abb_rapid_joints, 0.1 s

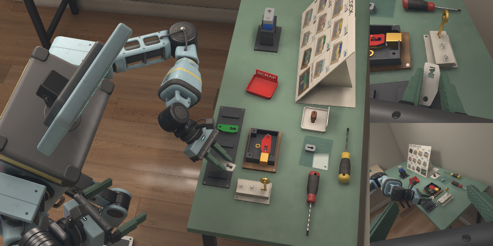R joints 105 63 -5 119 -67 79 9, 403 -264 1255, 54 79 -29, 82 -57 -1, 110. L joints 118 38 -88 126 -142 76 76, 553 80 906, 73 -22 -64, -30 -95 -1, 26. Torso joints 322. Base. Camera 765 -792 2355, -20 55 -81, 97 22 -9
T_ROB_R: MoveAbsJ [104.6,63.1,-5.3,118.7,-66.7,79.1,9.3], vmax, fine, tool0;
T_ROB_R: g_MoveTo 110.0;
T_ROB_L: MoveAbsJ [118.1,37.9,-87.9,125.7,-141.7,76.4,75.7], vmax, fine, tool0;
T_ROB_L: g_MoveTo 26.1;
Set_torso [322.2];
Set_base [0.0,0.0,0.0];

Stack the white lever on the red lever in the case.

T_ROB_R: MoveAbsJ [104.5,63.1,-5.2,118.7,-66.7,79.1,9.3], vmax, fine, tool0;
T_ROB_L: MoveAbsJ [120.4,47.3,-87.9,120.0,-127.3,54.3,50.1], vmax, fine, tool0;
T_ROB_L: g_MoveTo 0.5;
